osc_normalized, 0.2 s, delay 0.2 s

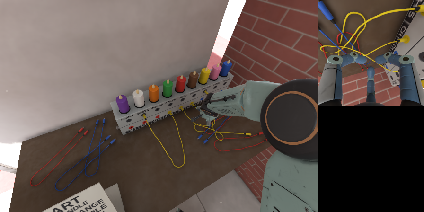R 555 226 100, 51 -2 -86, 79 41 46, 24, tips 0 -20 132, 17 10 133, -17 10 133. Base. Head 30 51. Camera 38 248 714, 54 32 -78, 51 -86 0

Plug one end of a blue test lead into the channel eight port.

[-0.040, -0.054, -0.004, -0.220, 0.183, 0.172, 0.66, 0.000, 0.000, 0.000, 0.000, 0.000, 0.000, 0.000, 0.000, 0.000, 0.000, 0.000, 0.000, 0.000, 0.000]
